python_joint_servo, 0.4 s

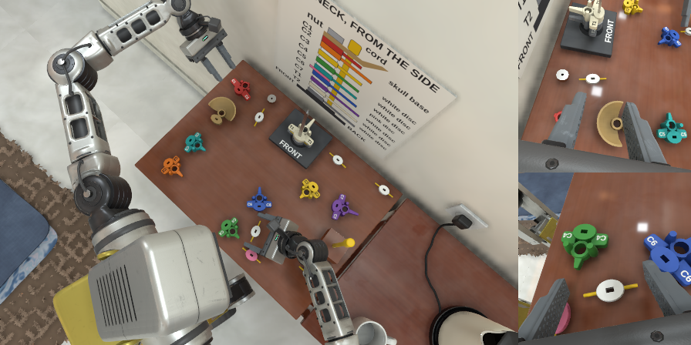R joints 74 36 -97 109 -64 54 -67, 300 8 41, -41 60 -69, 83 56 0, 80. L joints 102 81 -100 78 134 -83 102, 443 408 186, 19 -66 -73, -96 -27 0, 40. Torso joints 361. Base. Camera 263 -67 1117, 12 19 -97, 86 -52 0
right.servo_j([1.300, 0.636, -1.687, 1.899, -1.126, 0.941, -1.175])
right.gripper.move(0.080)
left.servo_j([1.782, 1.406, -1.740, 1.364, 2.331, -1.445, 1.773])
left.gripper.move(0.040)
torso.move(0.361)
base.move(0.000, 0.000, 0.000)

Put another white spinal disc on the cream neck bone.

right.servo_j([1.272, 0.622, -1.726, 1.862, -1.136, 0.906, -1.220])
left.servo_j([1.784, 1.406, -1.740, 1.364, 2.331, -1.447, 1.774])
torso.move(0.360)
